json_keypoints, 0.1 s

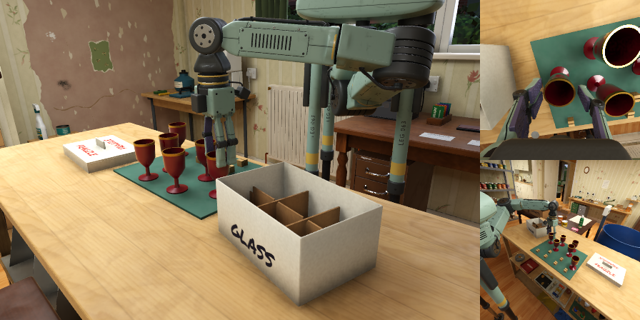R 626 -226 965, 0 0 -100, -53 -85 0, 64. Base. Camera 1253 134 1208, -85 -41 -34, -43 90 -3
{"arm": {"points": [626.7, -226.4, 1085.0, 648.7, -190.8, 965.0, 604.1, -262.0, 965.1]}, "base": [0.0, 0.0, 0.000]}

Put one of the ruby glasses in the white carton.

{"arm": {"points": [626.4, -226.2, 1081.0, 648.6, -190.8, 960.9, 604.1, -262.1, 961.1]}, "base": [-0.1, -0.2, 0.000]}
